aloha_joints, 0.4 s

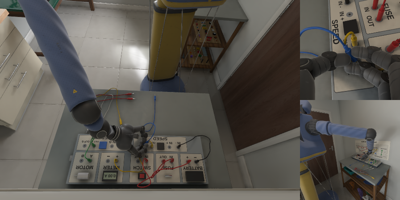R joints 69 61 -102 81 -33 30 142, 774 -408 50, 14 67 -73, 91 -38 -17, 0, tips 0 -10 159, 15 11 161, -15 0 158. Torso joints 871. Base. Camera 961 -482 793, -49 17 -86, 21 97 8
[1.203, 1.063, -1.781, 1.414, -0.583, 0.532, 2.470, 0.00, 0.000, -0.010, 0.159, 0.015, 0.011, 0.161, -0.015, 0.000, 0.158, 0.871, 0.000, 0.000, 0.000]

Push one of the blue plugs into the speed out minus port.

[1.242, 1.056, -1.787, 1.439, -0.673, 0.429, 2.551, 0.00, 0.000, -0.002, 0.154, 0.015, 0.001, 0.156, -0.015, -0.003, 0.157, 0.871, 0.000, 0.000, 0.000]
